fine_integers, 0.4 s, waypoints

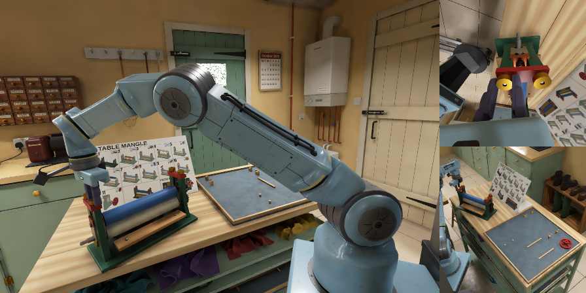R 684 138 1054, 0 0 -100, 98 -19 0, 24. Base. Camera 144 460 1291, 41 -89 -21, -91 -41 -6
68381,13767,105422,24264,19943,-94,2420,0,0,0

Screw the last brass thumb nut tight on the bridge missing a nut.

68489,13635,105322,25632,18294,-23,0,-9,7,3
